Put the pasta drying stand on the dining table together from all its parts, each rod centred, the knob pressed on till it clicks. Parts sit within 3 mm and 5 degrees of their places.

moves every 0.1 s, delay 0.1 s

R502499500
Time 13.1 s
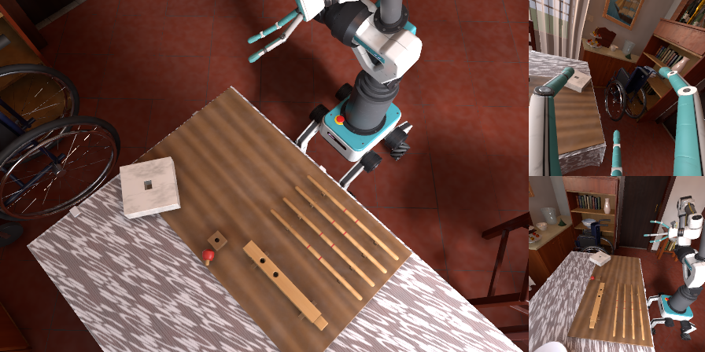C569 R487690423408530474476511596175t500404700i583548700m417548700e503638507

B502502505
B507508519
B514516537
B519523551
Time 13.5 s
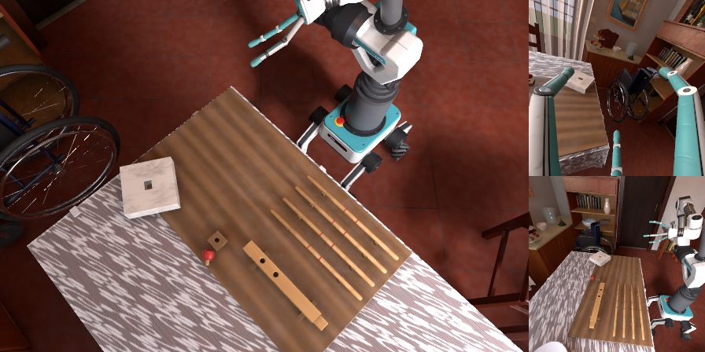C569 R489690413410530468470511595175t500404700i583548700m417548700e501638496

B522528560
B522528562
B521525557
B517520547
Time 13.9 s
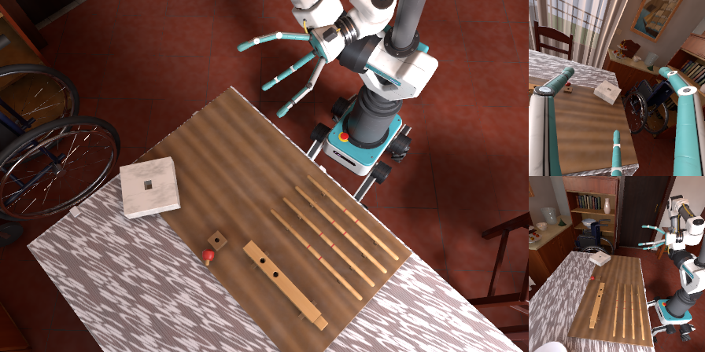C569 R504690376417530453454510588175t500404700i583548700m417548700e499637462

B511512531
hold
hold
hold
